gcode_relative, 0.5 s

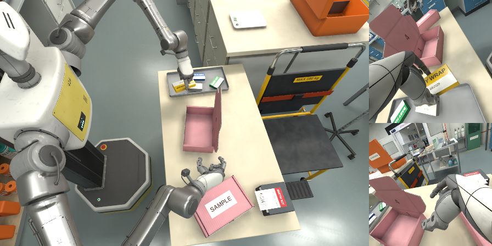R 618 -212 944, 8 82 -57, 100 -10 0, 42, tips 12 10 134, 17 90 135, 6 47 80, -11 44 71. L 559 257 865, -1 1 -100, -33 94 1, 35, tips 13 -15 134, 16 -83 135, 7 -48 68, -11 -46 60. Base. Camera 482 -462 1728, 5 48 -88, 99 -11 0

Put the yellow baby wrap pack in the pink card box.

T1 G91 G1 X8.5 Y5.3 Z3.1 A2.0 B-0.5 C-2.5 S18.4
T1 M100 (thumb) 1.5 11.6 0.1
T1 M100 (index) -0.9 -10.9 0.1
T2 G91 G1 X9.2 Y-46.2 Z0.7 A-0.1 B0.1 C12.4 S19.4
